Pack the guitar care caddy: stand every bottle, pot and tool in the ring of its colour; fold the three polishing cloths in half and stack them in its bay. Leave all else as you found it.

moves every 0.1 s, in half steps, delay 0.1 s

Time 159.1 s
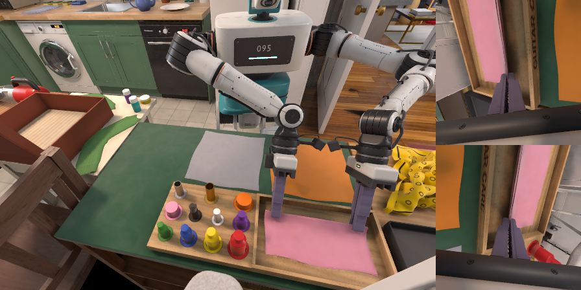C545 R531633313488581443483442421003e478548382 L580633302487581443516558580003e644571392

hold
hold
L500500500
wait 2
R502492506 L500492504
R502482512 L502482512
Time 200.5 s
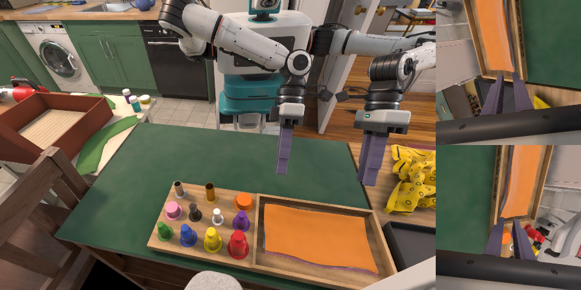C545 R535609331488581443482442421019e476529390 L585609320488581443518558580018e654562401

R474492524506500500500e472484512 L510490514506500498500
R460488536508500498523e456480516 L514488522508500498538
R450484546510500498500e440480520 L518484530510500498500
R444482550512500498519e434484524 L520482532512500498518
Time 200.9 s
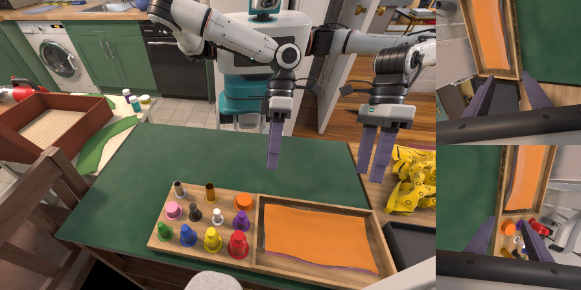C545 R528606337489584446482445418056e470526393 L587606324489584447518554582056e655561403

R442482552514500498500e432486526 L520482534512500498500
R442482554514500498519 L522482534512500498519
R442482554514500498500 L522480534512500498500
R442482554514500500519 L520482534512500498519
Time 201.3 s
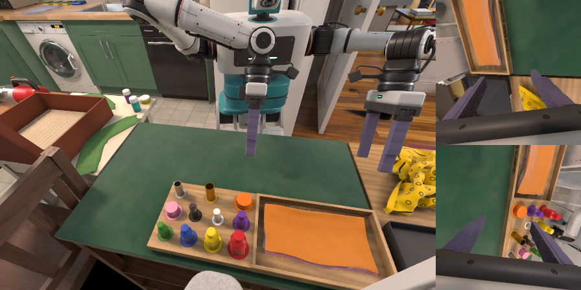C545 R516602349491588454481453414094e454522399 L592602332490589455519546587094e657559406

R442482552514502500500 L520482532512500498500
R444482552514502498511 L522482532514500498511
R452484544512500498500 L518484528512500498500
R462488534508500500504 L514488522508498498504
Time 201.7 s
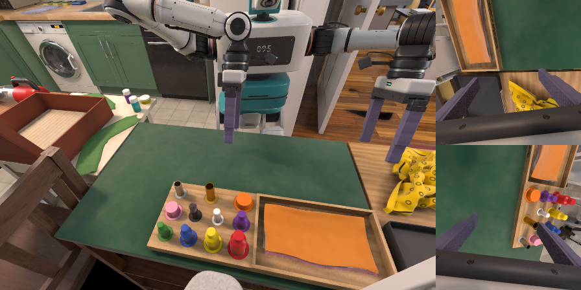C545 R504598361493593463480462410124e440523407 L597598339491593463520538590124e659557408

R474494524506500500500 L510494514506498498500
R484496514 L506496508
L502498504
hold
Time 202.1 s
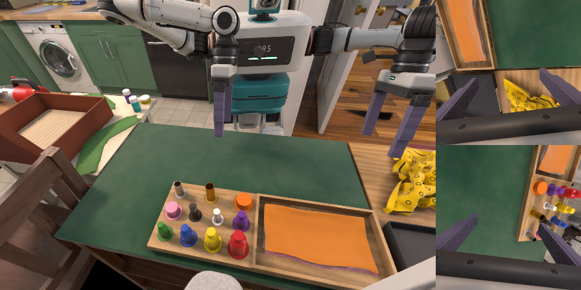C545 R499597366493594466480465408128e433524411 L598597341492594466520534592128e659556409

R500500500
hold
hold
hold
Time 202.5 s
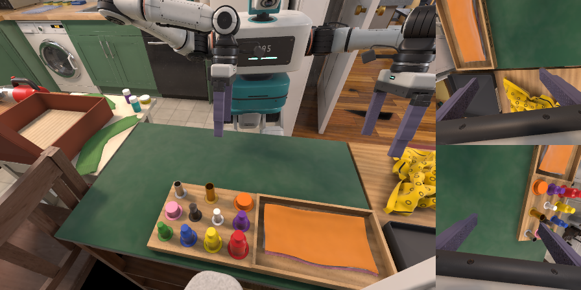C545 R499597366493594466480465408128e433524411 L599597342492594466520534592128e659556409

hold
hold
hold
hold
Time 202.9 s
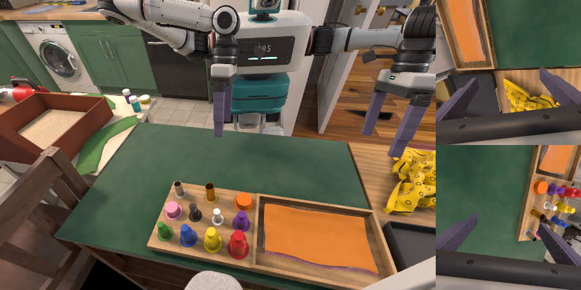C545 R499597366493594466480465408128e433524411 L598597342492594466520534592128e659556409

done
